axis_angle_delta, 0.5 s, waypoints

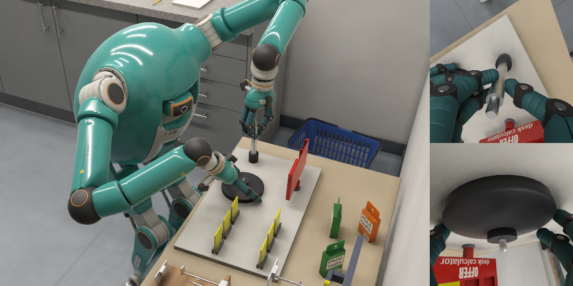R 469 -111 32, 18 62 -77, -93 35 6, 109, tips 0 -69 146, 12 66 147, -12 49 147. L 424 14 119, -2 -8 -100, 33 94 -8, 4, tips 0 11 145, 12 -11 146, -12 -10 146. Base. Camera 1061 -1018 985, -48 64 -60, 79 61 0

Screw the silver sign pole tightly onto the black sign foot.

right position: 0.0 0.0 0.0; gripper: 10.5; thumb: 0.0 0.0 0.0; index: 0.0 0.0 0.0; middle: 0.0 -0.8 0.0
left position: 0.3 -0.7 2.3; gripper: 0.0; thumb: 0.0 -1.5 -0.7; index: 0.0 1.3 -0.6; middle: 0.0 1.1 -0.5
base: 0.0 0.0 0.0
